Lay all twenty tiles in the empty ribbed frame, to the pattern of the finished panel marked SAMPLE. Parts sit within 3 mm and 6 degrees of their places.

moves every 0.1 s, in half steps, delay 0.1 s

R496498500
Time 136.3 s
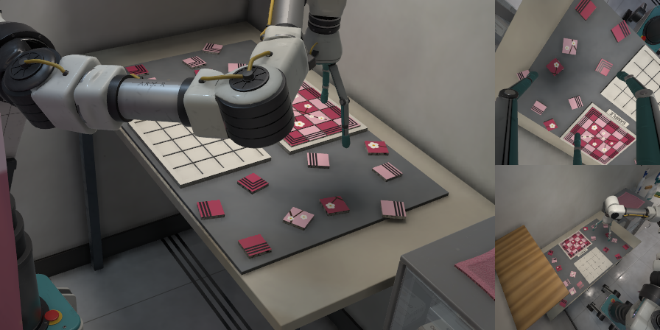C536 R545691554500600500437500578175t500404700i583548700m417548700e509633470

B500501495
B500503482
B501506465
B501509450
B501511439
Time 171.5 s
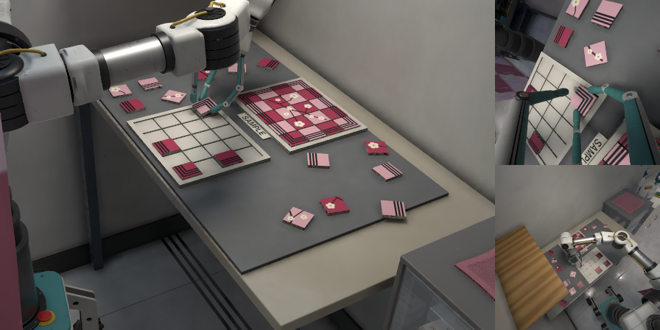C536 R488722619458588476575548545049t500473698i529515699m471515699e492646548

R494506498
hold
hold
hold
hold
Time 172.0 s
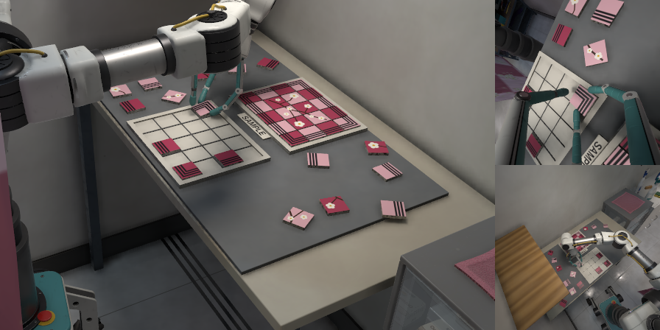C536 R487723618458588476575548545049t500473698i529515699m471515699e492647547

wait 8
Rt500499500i495499499
Rt500496501i498501500m502501500
R496498500t500491501i503503500m498503500
Rt500490501i505504500m496504500
Ri505504500m496504500
Ri504504500
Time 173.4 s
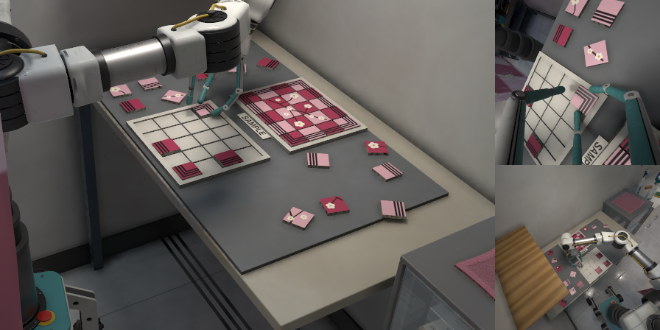C536 R487723618458588476575548545058t500464699i530516699m469517699e493647547

R498498500i503504501m499501500
R498496500i503504501
R492488503498502500500i503504501
R481474509498508502500i503504501
R457464523498516504500i501501500
R429462541496530506500i499499500
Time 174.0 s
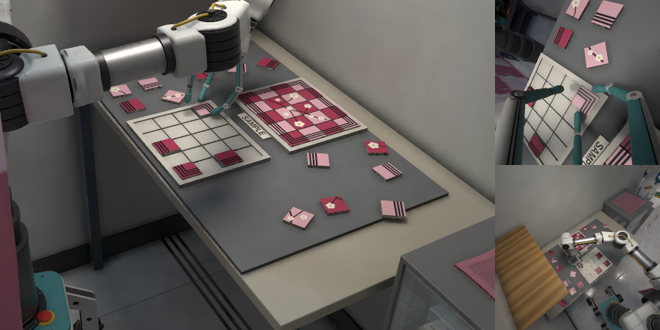C536 R486721619457587476576549543066t500461699i535521700m467519699e492646547

R402472555497542508500i498498500e495490510
R382484564495550510500e496496504
R374492569497554512500e498498504
R372496569499554512500
R372498569499556512500
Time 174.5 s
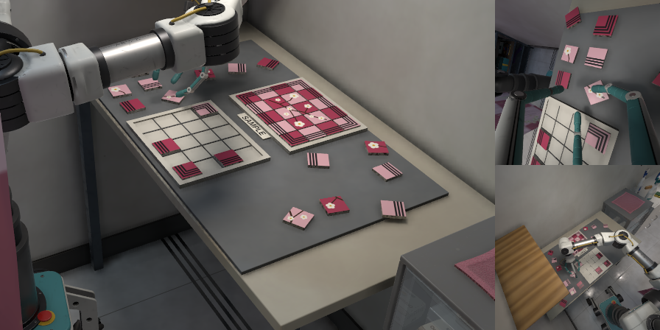C536 R464716632447584489582555517065t500461699i534520700m467519699e492644549

R370498569501556514500
R370500569503556514500e500496500
R372502567503556514500e496486504
R374506565503554512500e491478511
R384514558505550512500e485474519
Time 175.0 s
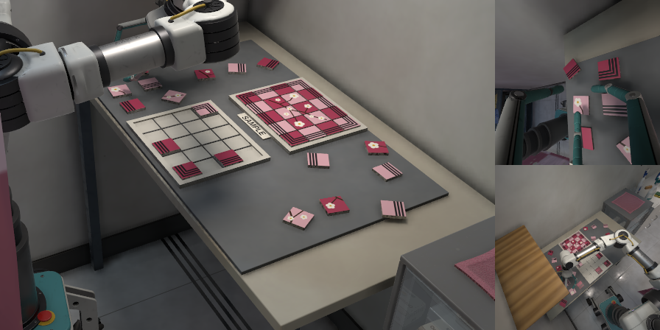C536 R435716649439578514576562482065t500461699i534520700m467519699e491642549

R401524549505542510500e482474523
R432532535505530508500
R457530521504518504500
R483520509
R492506503
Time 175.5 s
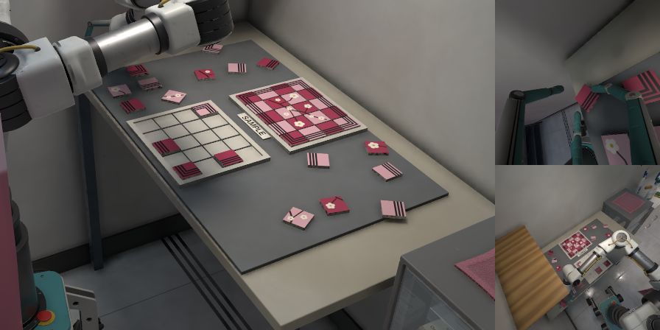C536 R416721660441574534564568463065t500461699i534520700m467519699e487637554

hold
R498498500500500500500
hold
hold
hold
R498500502
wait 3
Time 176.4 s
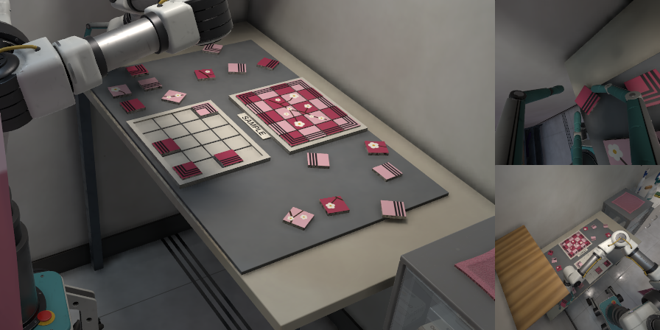C536 R415722661442573535563568463065t500461699i534520700m467519699e487637555

R498508502
R498516502500502500500
R498520502
R498516502
R498510500
hold
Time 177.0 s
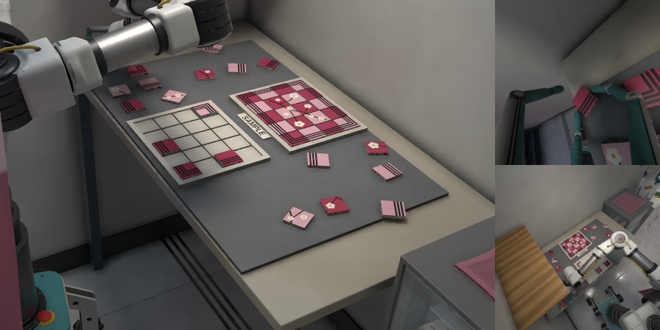C536 R415725661442573536563568462064t500461699i533519700m466519699e487638555

hold
Rm500502501
Ri500503500
Rt500503500i497500500m502501501
Rt500508500i492497500m507498500
Rt500502500i497500500m503500500
Rt500504499i494498499m507498499
Rt500504499i494498499m507498499
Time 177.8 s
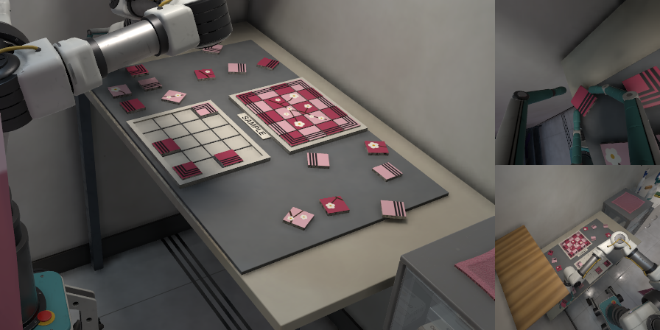C536 R415725661442573535563568462054t500467700i529516699m470516699e487639555

hold
R498498500
R504480498500498500500
R513460491500494500500
R538442471500486498500
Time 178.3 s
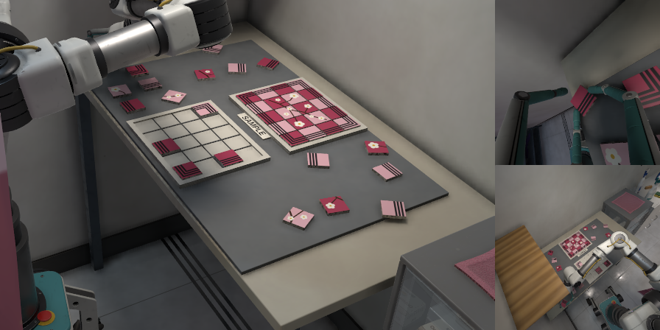C536 R415725661442573535563568462050t500471699i528515699m471515699e487639555

R563438452498478498500
R589452432498470496500e538520437
R605472421498464496500e534528442
R610488414498462496500e530530444
R612494412498462496500e525530452
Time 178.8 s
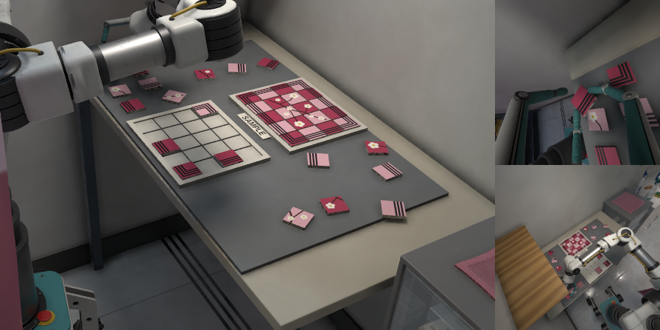C536 R430714649438575524570566473050t500471699i528515699m471515699e494640544

R612498412498462496500e519526459
R612498414498460496500e514520467
R610498414498460496500e510514473
R610496414498460496500e507508479
R610498414500462494500
